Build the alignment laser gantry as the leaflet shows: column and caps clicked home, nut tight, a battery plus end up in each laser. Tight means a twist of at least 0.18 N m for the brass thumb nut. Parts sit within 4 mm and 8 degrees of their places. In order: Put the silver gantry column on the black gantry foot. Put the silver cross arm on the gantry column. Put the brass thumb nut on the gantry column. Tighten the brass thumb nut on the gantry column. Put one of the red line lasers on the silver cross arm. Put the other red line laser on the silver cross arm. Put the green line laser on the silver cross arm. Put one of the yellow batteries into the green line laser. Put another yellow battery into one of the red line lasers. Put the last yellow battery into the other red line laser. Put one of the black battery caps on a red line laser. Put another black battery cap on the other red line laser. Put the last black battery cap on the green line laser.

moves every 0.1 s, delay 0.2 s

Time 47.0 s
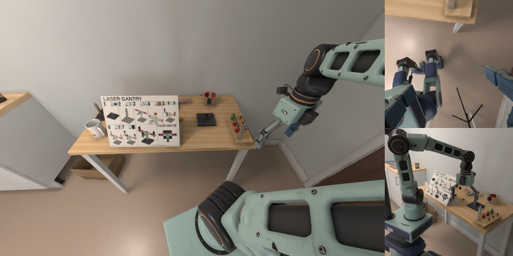C545 R578593325500600500592500538138e550506243

hold
R500498500
R500493500e500493500
R500487500e500485500
R500481500e500480500
R500476500e500479499
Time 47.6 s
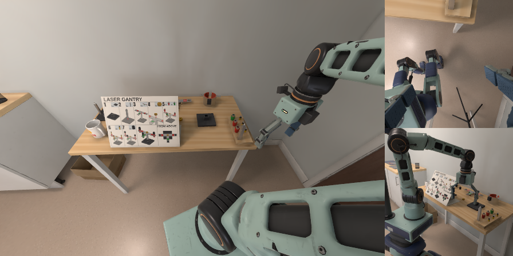C545 R578592325500600500592500538138e550507243

R500473500e500479499
R500476500e500479500
R500480500e500479500
R500481500e500479501
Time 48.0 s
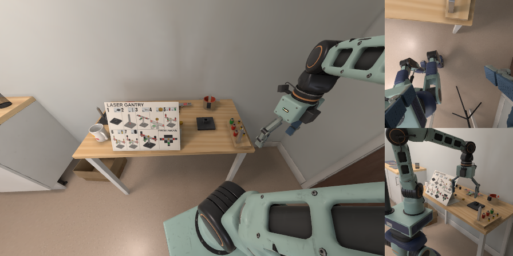C545 R578591325500600500592500538138e550507243

R500479500e500479500
R500479500e500480500
R500480500e500479500
R500479500e500479500
